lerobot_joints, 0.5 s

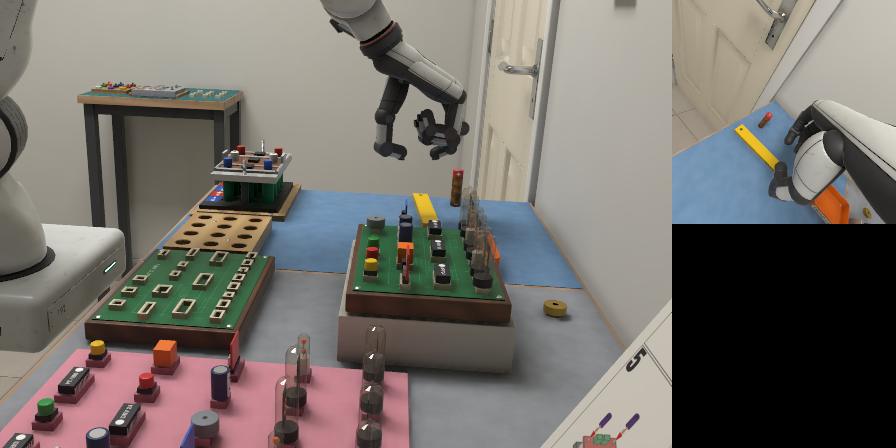R joints -20 12 103 -7 33 -8, 648 245 95, -1 2 -100, 94 33 0, 22, tips 24 37 154, 24 97 157, 9 62 106, -14 57 93, -30 55 85. Torso joints 366. Base. Camera 610 -862 338, -8 95 -31, 100 9 4
{"j1.pos": -20.3, "j2.pos": 12.2, "j3.pos": 102.6, "j4.pos": -7.2, "j5.pos": 32.8, "j6.pos": -7.7, "grip.pos": 16, "thumb_x.pos": 23.7, "thumb_y.pos": 36.7, "thumb_z.pos": 154.3, "index_x.pos": 23.7, "index_y.pos": 97.0, "index_z.pos": 156.7, "middle_x.pos": 9.1, "middle_y.pos": 62.0, "middle_z.pos": 105.5, "ring_x.pos": -13.7, "ring_y.pos": 57.2, "ring_z.pos": 93.5, "little_x.pos": -30.0, "little_y.pos": 55.5, "little_z.pos": 84.6, "t1.pos": 365.7, "forward.pos": 0.0, "left.pos": 0.0, "turn_left.pos": 0.0}

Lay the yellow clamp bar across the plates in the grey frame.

{"j1.pos": -24.1, "j2.pos": 19.0, "j3.pos": 102.6, "j4.pos": -35.4, "j5.pos": 29.1, "j6.pos": 33.9, "grip.pos": 16, "thumb_x.pos": 24.0, "thumb_y.pos": 35.8, "thumb_z.pos": 154.6, "index_x.pos": 23.6, "index_y.pos": 96.9, "index_z.pos": 156.7, "middle_x.pos": 8.9, "middle_y.pos": 62.1, "middle_z.pos": 105.0, "ring_x.pos": -14.6, "ring_y.pos": 56.8, "ring_z.pos": 93.2, "little_x.pos": -29.7, "little_y.pos": 55.4, "little_z.pos": 84.3, "t1.pos": 365.8, "forward.pos": -0.2, "left.pos": 0.2, "turn_left.pos": 0.0}
